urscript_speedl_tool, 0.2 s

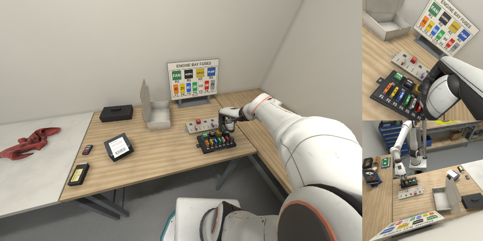R 236 522 461, -1 100 -1, -25 1 97, 0, tips 29 63 127, 24 77 179, 9 61 115, -15 57 94, -31 55 85. Base. Camera 641, 0 69 72, 100 0 0

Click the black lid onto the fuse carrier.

speedl(in_tool([0.000, 0.000, 0.000, 0.00, 0.00, 0.00]), a=5)
rq_move(65)
set_thumb([-0.028, -0.328, 0.117])
set_index([0.029, 0.227, -0.023])
set_middle([0.005, 0.361, 0.223])
set_ring([0.000, 0.000, 0.000])
set_little([0.000, 0.000, 0.000])
set_base([0.000, 0.000, 0.00])
